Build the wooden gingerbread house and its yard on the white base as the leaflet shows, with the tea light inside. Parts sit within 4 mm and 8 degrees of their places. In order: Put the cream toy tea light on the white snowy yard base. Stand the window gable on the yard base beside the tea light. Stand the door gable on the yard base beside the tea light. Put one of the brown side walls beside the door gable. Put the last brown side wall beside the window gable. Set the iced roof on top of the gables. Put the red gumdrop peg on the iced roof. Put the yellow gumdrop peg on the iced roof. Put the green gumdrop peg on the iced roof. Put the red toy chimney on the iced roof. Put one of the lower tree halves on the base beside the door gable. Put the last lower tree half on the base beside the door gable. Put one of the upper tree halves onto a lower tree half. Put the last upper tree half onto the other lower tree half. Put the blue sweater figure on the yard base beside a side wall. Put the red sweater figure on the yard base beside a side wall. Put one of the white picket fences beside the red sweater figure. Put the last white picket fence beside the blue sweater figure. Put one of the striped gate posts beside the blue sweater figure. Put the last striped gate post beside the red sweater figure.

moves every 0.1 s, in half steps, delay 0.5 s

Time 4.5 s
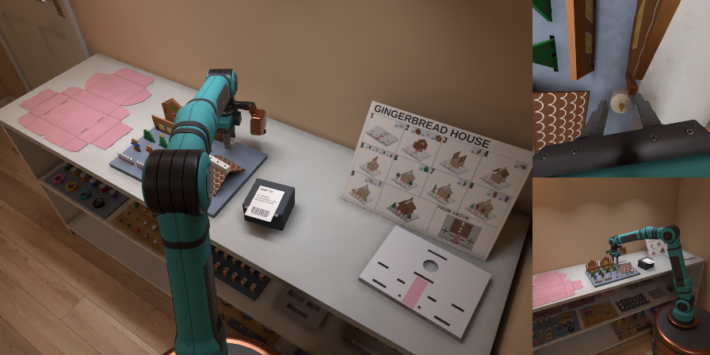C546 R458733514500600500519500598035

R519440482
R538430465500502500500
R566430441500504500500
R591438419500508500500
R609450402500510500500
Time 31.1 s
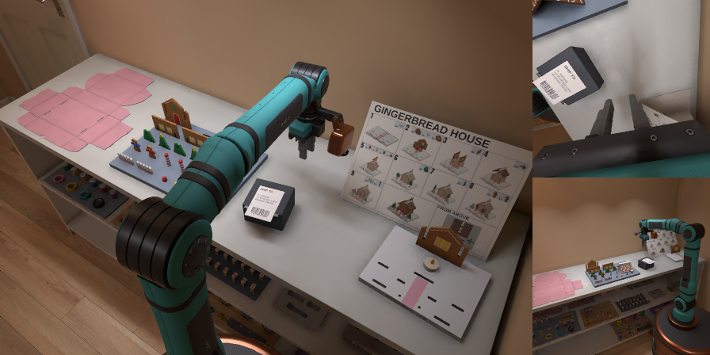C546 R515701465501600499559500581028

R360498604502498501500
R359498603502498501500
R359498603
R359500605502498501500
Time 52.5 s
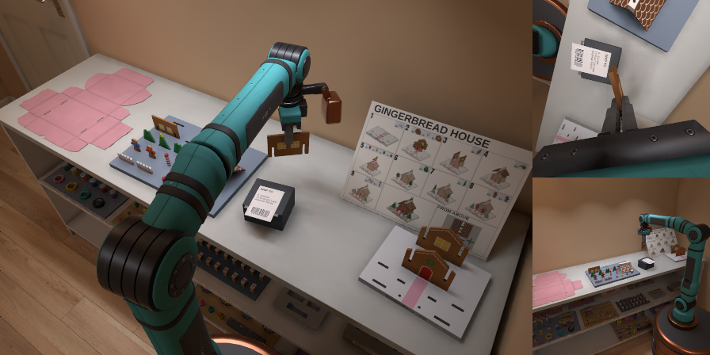C546 R511685454499600500485500599005

R642498393498466499500
R642500393498466499500
R641500395498466499500
R639504394498466499500
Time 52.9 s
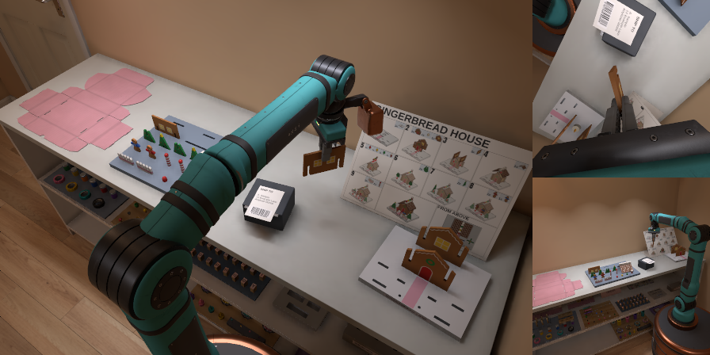C546 R533685437499600500467499594005

R639506394499466497500
R639510394499466497500
R639516394498466499500
R637524397498466499500
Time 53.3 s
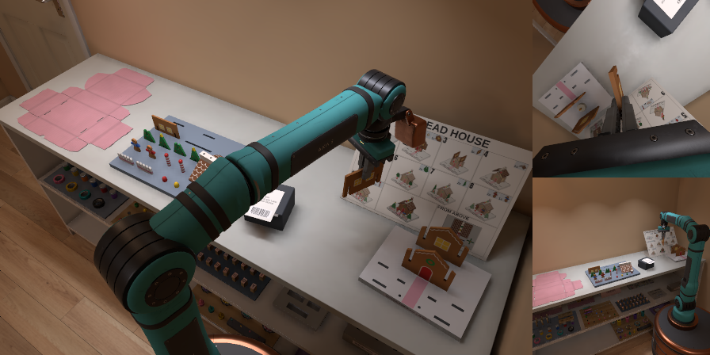C546 R553685423499600500451499587005

R631534402498470499500
R609546417498478499500
R585556434
R551558460498494499500
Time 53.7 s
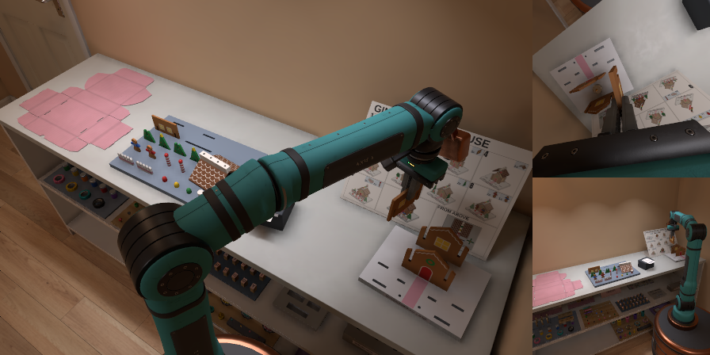C546 R575686406499600500436499577005

R526552479
R508534491
hold
R499504497501500498500
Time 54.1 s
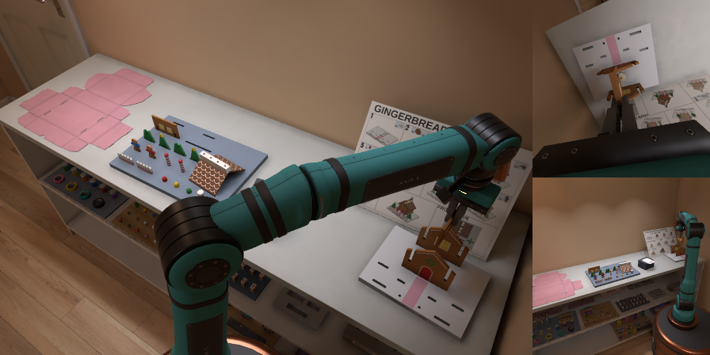C546 R596691390499600500424499565005

hold
R498498499
hold
hold
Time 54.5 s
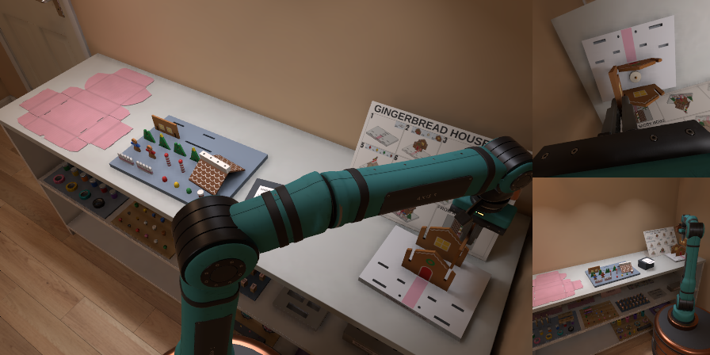C546 R603700385499600499422500563005

hold
R494496501
hold
hold
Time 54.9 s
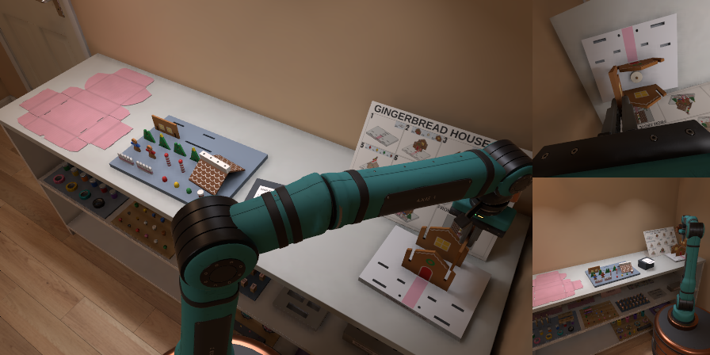C546 R603701385500600500422500563005

hold
hold
R497506498
R497514498
R497522498
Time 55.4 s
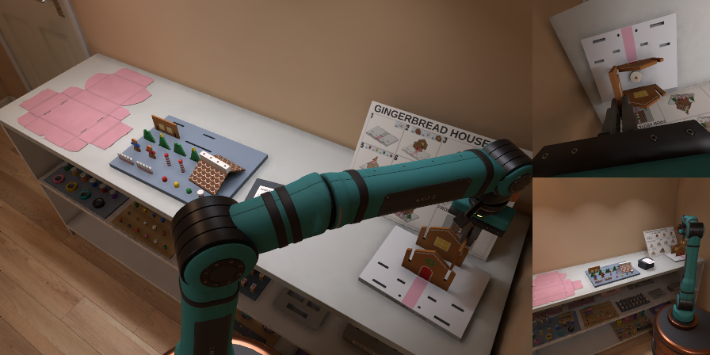C546 R603700386500600500422500563005

R498524499
R498528499
R498532499
R498538499
R498540499
R498538499
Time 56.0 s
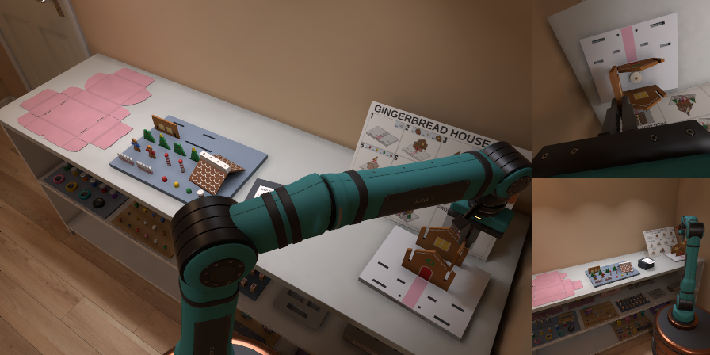C546 R602703385500600500422500563005

R497532498
R497530498
R497528498
R498532499
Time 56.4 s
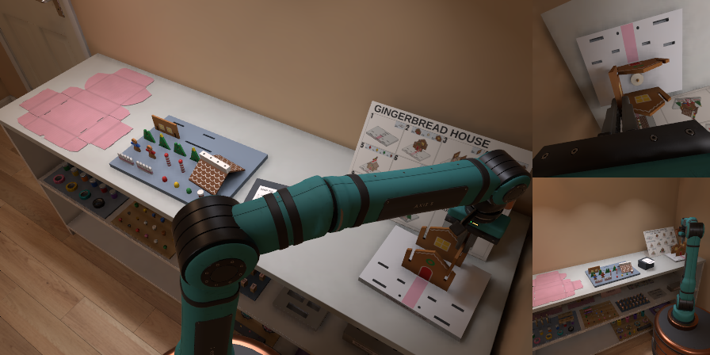C546 R603709385500600500422500563005

R498534499
R497536501
R497534501
R498528499
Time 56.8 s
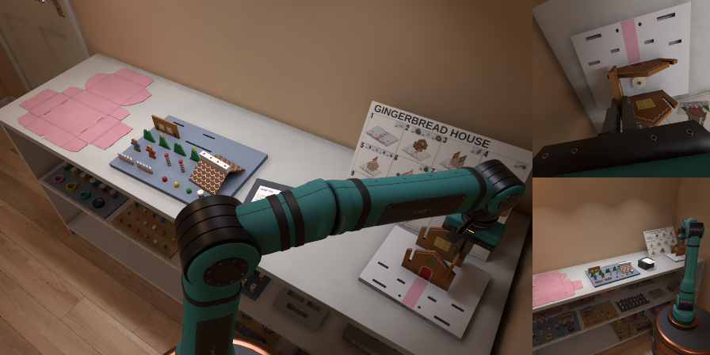C546 R603714385500600500422500563005

R497522498
R497512498
hold
R498500499
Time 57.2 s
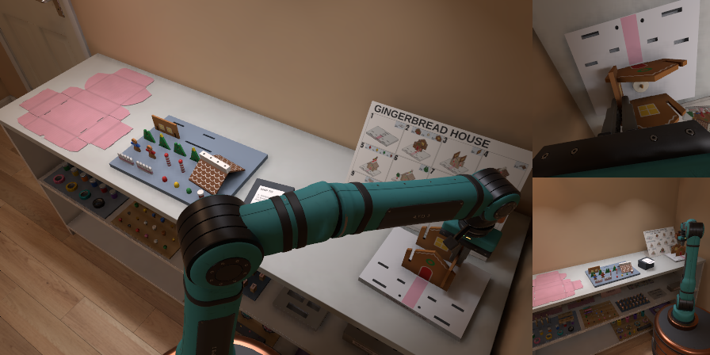C546 R603720385500600500422500563005

hold
hold
R498498499500500500517
hold
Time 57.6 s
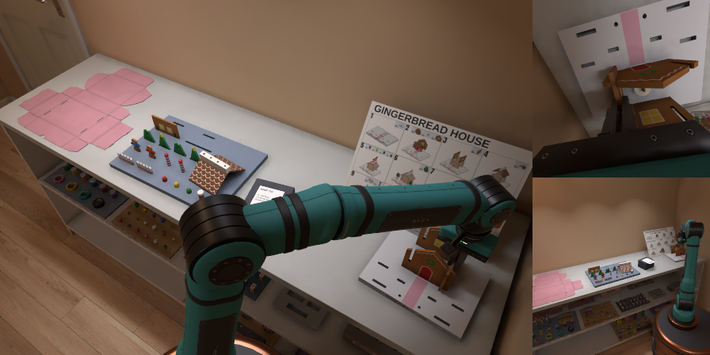C546 R602725385500600500422500563005

hold
hold
R498486499
R498464499
R494446501
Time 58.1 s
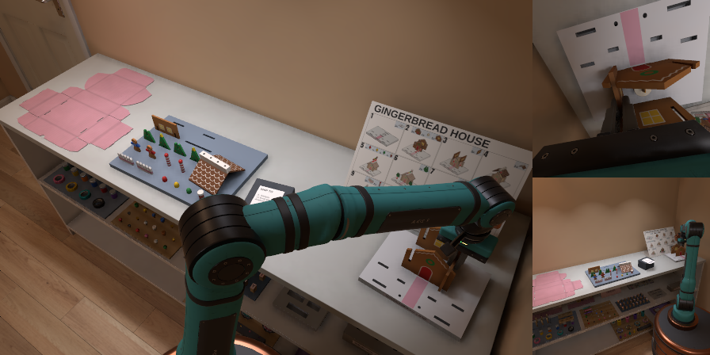C546 R603725386500600500422500563022

R487436505
R469442518
R447450536500504500500
R418462558500510500500
R391470576500518500500
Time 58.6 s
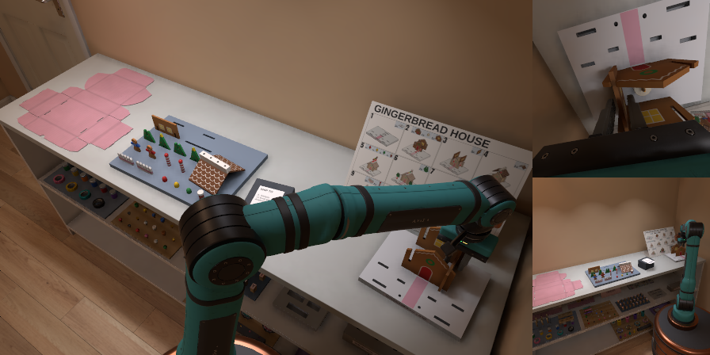C546 R603722386500600500422500563022

R374476587500524500500
R365484593502528501500
R363488596502530501503
R362492598502530501500
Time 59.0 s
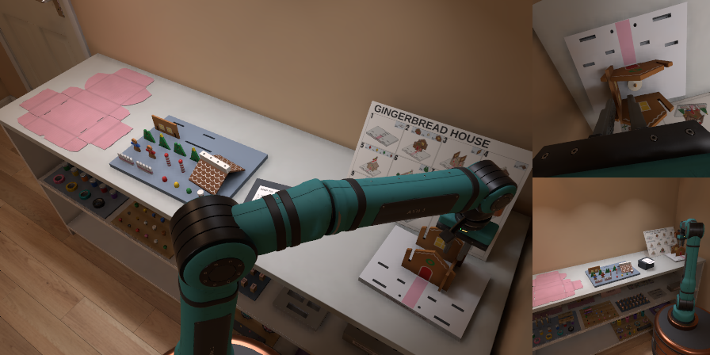C546 R598714389500600500423500563022

R362492598502530501500
R360496596502530501500
R360496596502530501500
R360498596502530501500
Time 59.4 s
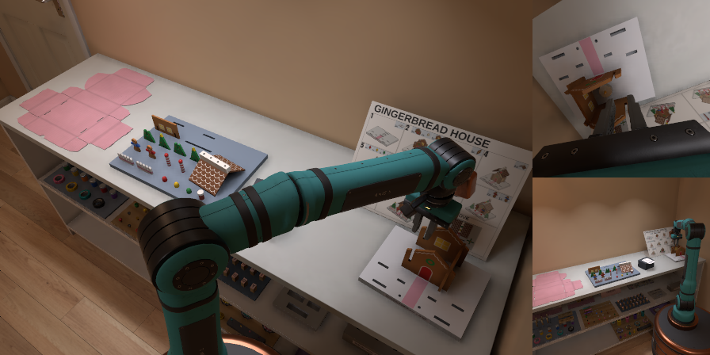C546 R578710403500600500431501573022

R361498599502530501500
R361498599502530501500
R361498599502530501500
R362498598502530501500
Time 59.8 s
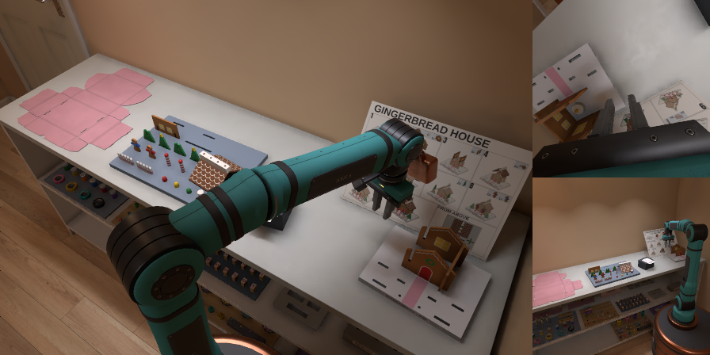C546 R557709419500600500445500583025

R362498598502530501503
R361498599502530501500
R361498599502530501500
R361498599502530501500
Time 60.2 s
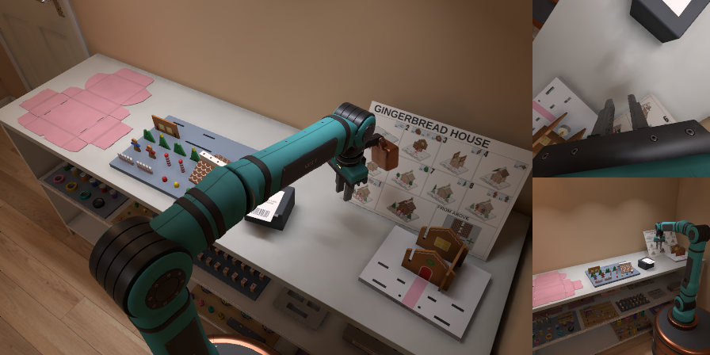C546 R535709435500600500459500591025

R361500599501528503500
R361498599501528503500
R361498599501530503500
R362498598502530501500
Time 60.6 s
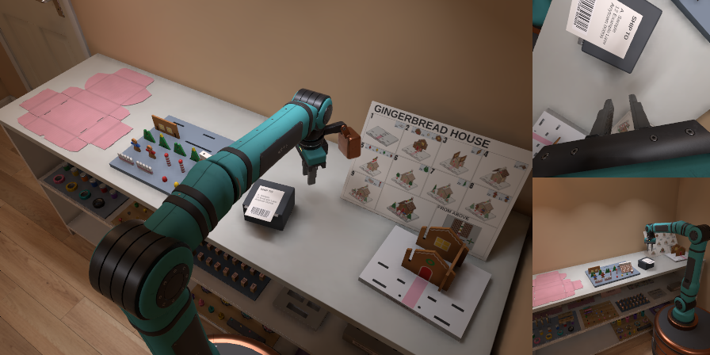C546 R513709451501600500475500597028

R362498598502530501500
R362500598502530501500
R361500599501530503500
R361500599501530503500
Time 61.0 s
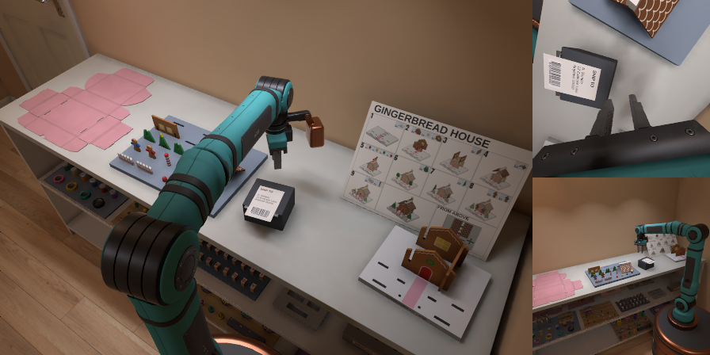C546 R491709467501600500491500600028

R361498599501530503500
R361498599502530501500
R363500600502530501500
R363502600502528501500
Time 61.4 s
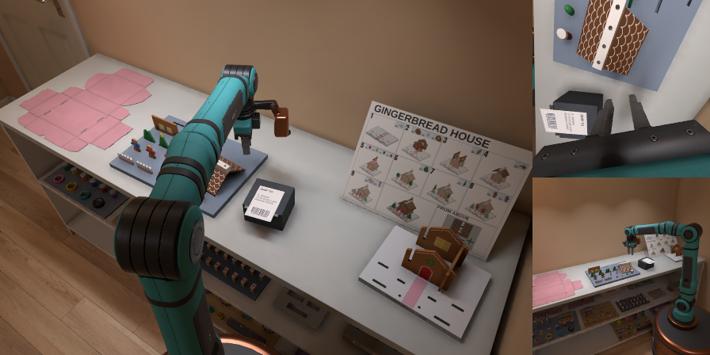C546 R472709481501600500505500600028

R364504599501528503500
R364506599501528503500
R364510599501530503500
R364514599502530501500
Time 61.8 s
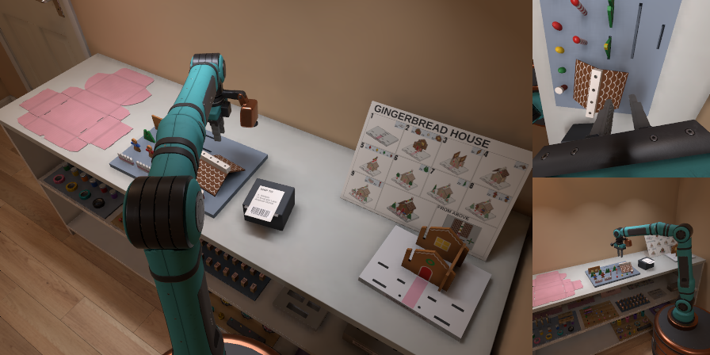C546 R450709496501600500522500598028

R371520592502526501500
R385526582502520501500
R410532565
R438538545501506503500
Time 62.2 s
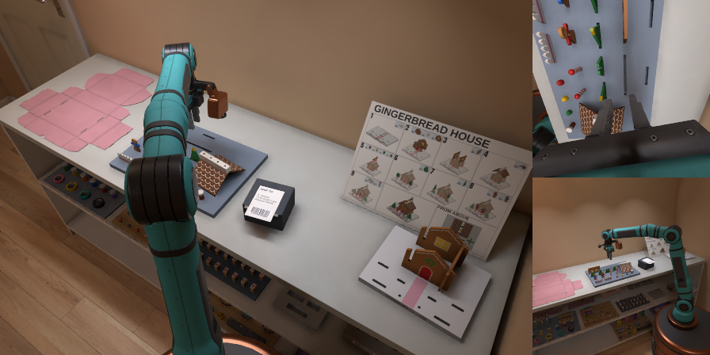C546 R429710512501600500537500593028

R466534525
hold
R496508502
hold
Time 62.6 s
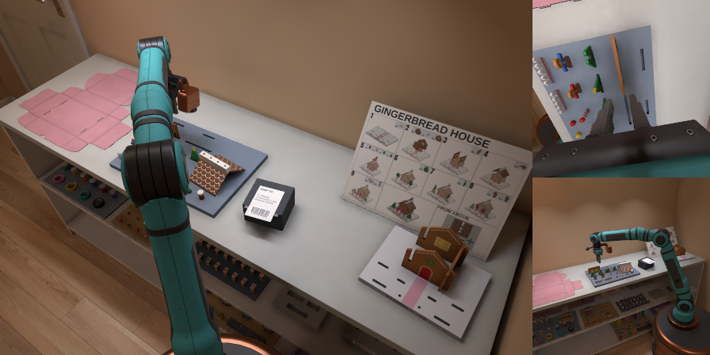C546 R408713528501600500551500586028

hold
hold
hold
hold
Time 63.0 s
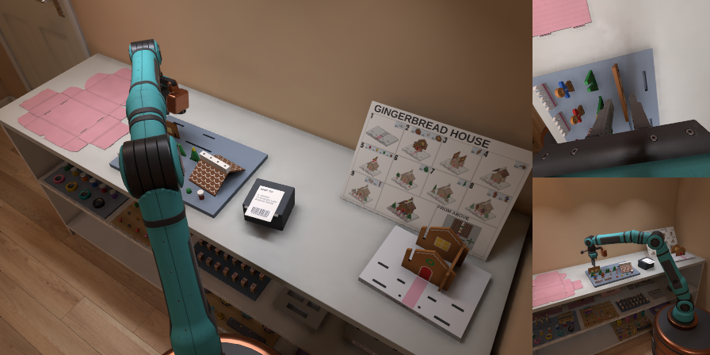C546 R399719534500600500553500585028

R502496497
hold
R503496495
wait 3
R501496498
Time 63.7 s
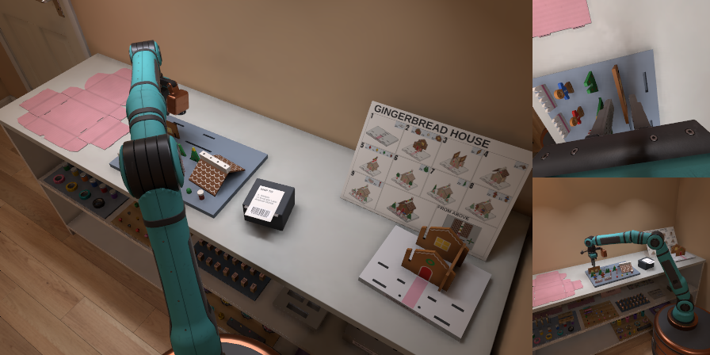C546 R399719534500600500553500585028

R501500498
R501516498
R501536498
R501548498
R501548498
R501532498
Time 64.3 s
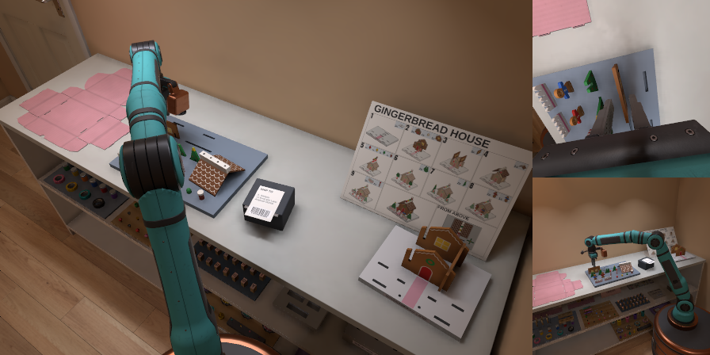C546 R400719534500600500553500585028

hold
R502504497
R502498497500502500472
hold
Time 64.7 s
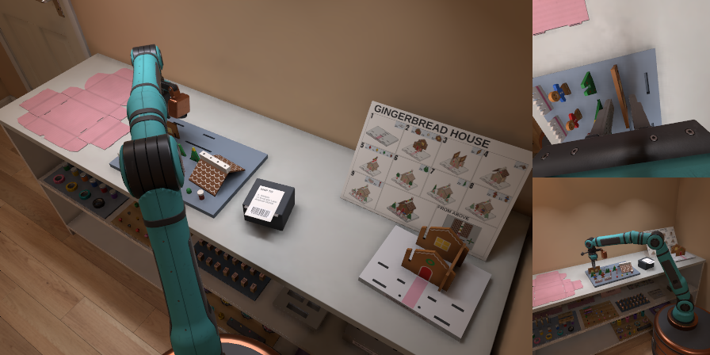C546 R400725534500600500553500585028

hold
hold
hold
hold
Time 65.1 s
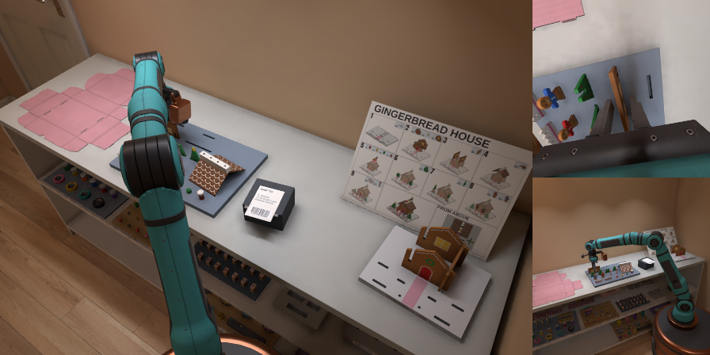C546 R400728534500600500553500585027

R501480498
R501460498
R504430493
R512408489501498498500
R531390475500494500500
R553384461500490500500
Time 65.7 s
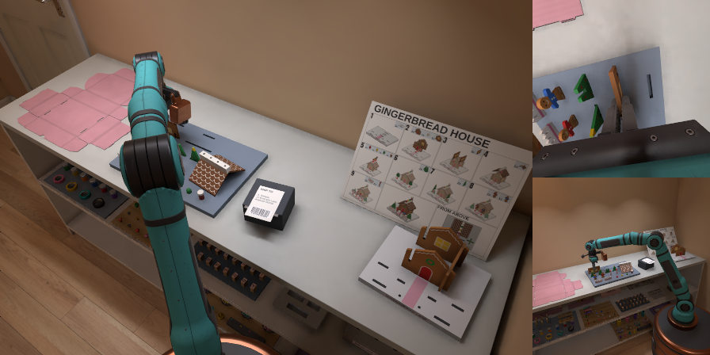C546 R400728534500600500554500584005

R581392441500484500500
R603406425500476500500
R621426413500472500500
R630442407500468500500
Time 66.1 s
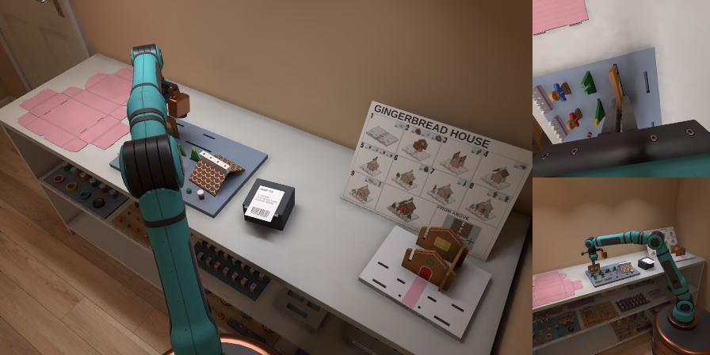C546 R400720533500600500554500584005

R634458402500468500500
R637470400501468498500
R637482400499468497500
R639488398499468497500
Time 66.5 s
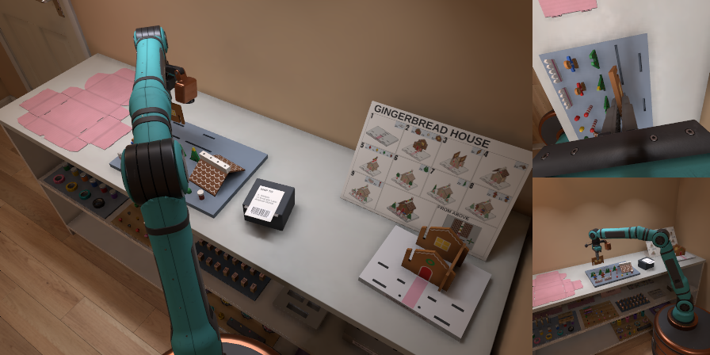C546 R413701524500600500545500589005

R639494398498468499500
R639496398500468500500
R640496399500468500500
R640498399501468498500
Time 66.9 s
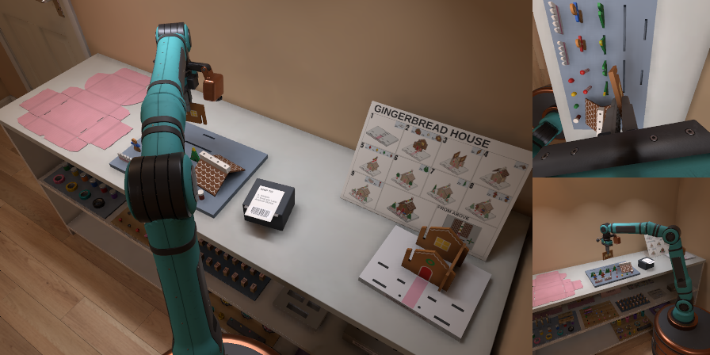C546 R434695509499600500528500596005

R640498399499468497500
R639498398499468497500
R637498400499468497500
R637498400499468497500
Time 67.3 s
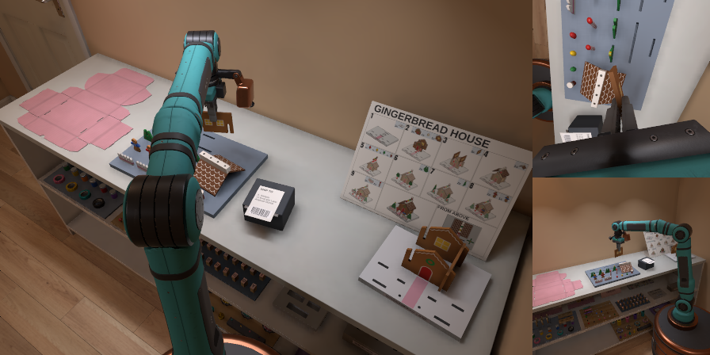C546 R453694495499600500513500599005

R640498399499468497500
R640498399499468497500
R640498399499468497500
R637498400499468497500
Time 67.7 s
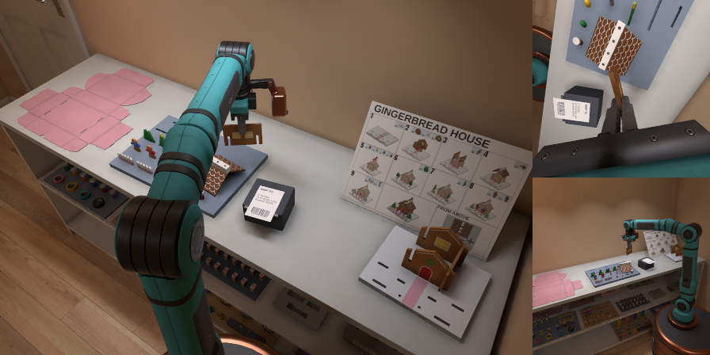C546 R478694477499600500493500600005

R637498400499468497500
R637498400498468499500
R640498399498468499500
R640500399498468499500
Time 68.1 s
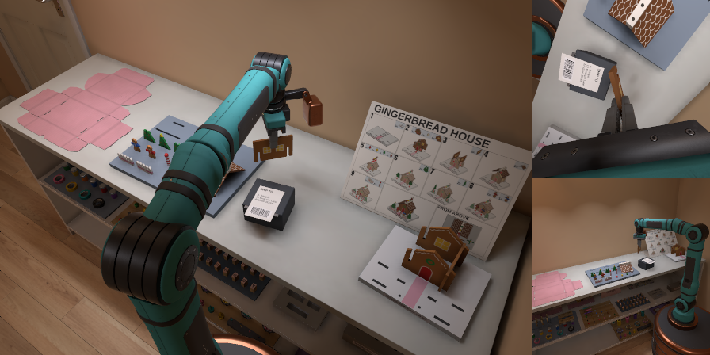C546 R500694461499600501475499597005

R639498398499468497500
R639500398499468497500
R637500400499468497500
R639500401498468499500
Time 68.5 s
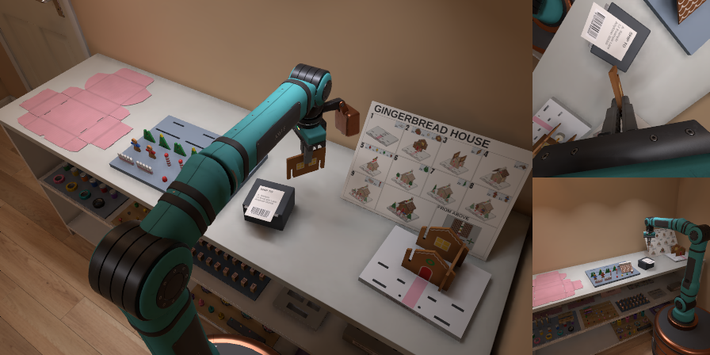C546 R519694447499600501460499592005

R639502401498468499500
R637502400498470499500
R634506402499472497500
R625508408499474497500
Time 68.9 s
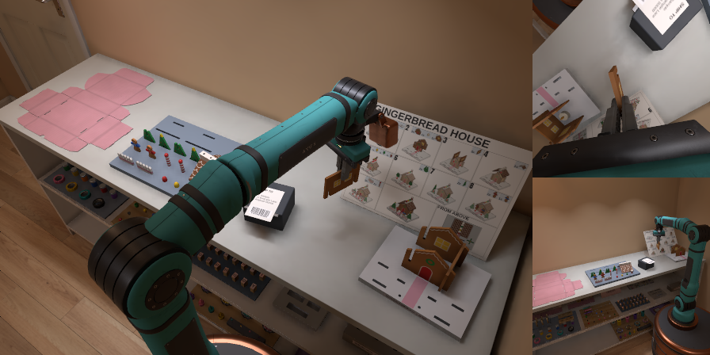C546 R542694431499600501444499583005

R606512422499482497500
R585514439498488499500
R553520461
R529526478
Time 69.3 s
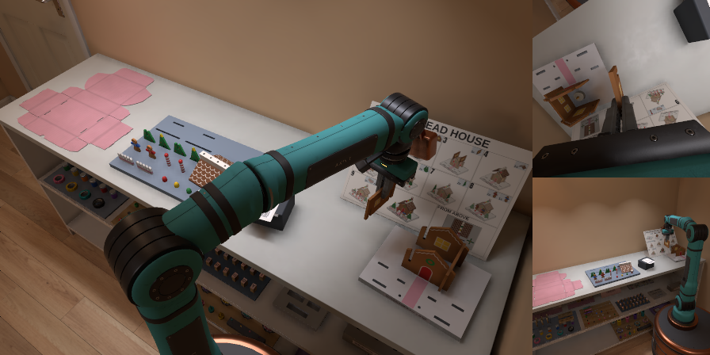C546 R564695415499600501430499572005

R510522492
hold
hold
hold
